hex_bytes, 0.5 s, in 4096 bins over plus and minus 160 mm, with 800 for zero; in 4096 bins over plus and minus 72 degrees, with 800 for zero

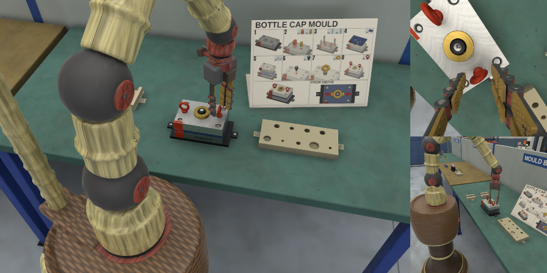R 31 818 857, 0 100 0, 73 0 69, 42. Base. Camera 1807, -1 75 67, 100 2 0

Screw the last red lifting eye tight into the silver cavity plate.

8097FA80E80180915EAED800800800
